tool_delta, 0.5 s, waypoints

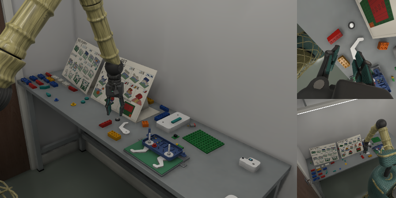R -144 677 1280, 1 100 -1, 99 -1 -10, 50. Base. Camera 781, 1 43 90, 100 -3 0

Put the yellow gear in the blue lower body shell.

R591386512501500550508 B500500500
